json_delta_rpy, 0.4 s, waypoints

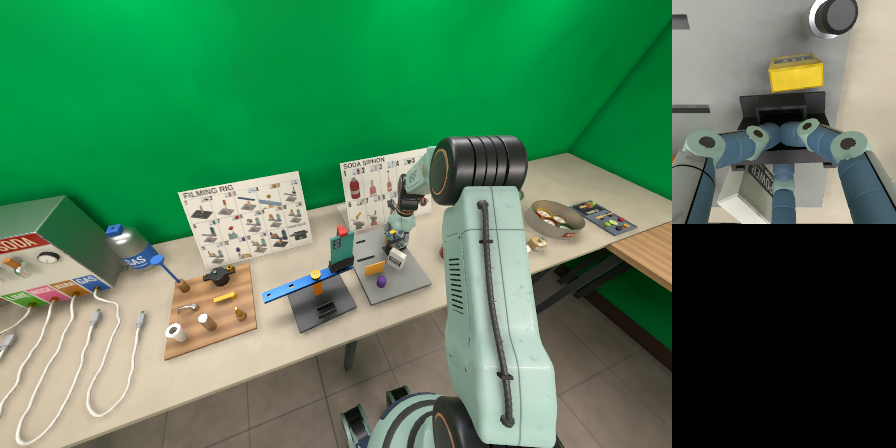R 500 -214 860, -1 0 -100, -50 -87 0, 8, tips 0 -11 144, 7 0 144, -16 9 146. Base. Head -19 46. Camera 50 184 1520, 66 -23 -72, -32 -95 0

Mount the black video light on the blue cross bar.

{"arm": {"position": {"x": 1.3, "y": 6.0, "z": 80.3}, "rotation": {"roll": 0.0, "pitch": -0.1, "yaw": 0.0}, "grip": 0.00, "thumb": {"thumb_x": 0.0, "thumb_y": 8.2, "thumb_z": -4.2}, "index": {"index_x": -15.1, "index_y": 0.0, "index_z": -8.1}, "middle": {"middle_x": 19.9, "middle_y": -13.1, "middle_z": -12.9}}, "base": {"forward": 0.0, "left": -0.4, "turn_left": 0.0}, "head": {"pan": 0.5, "tilt": 0.0}}
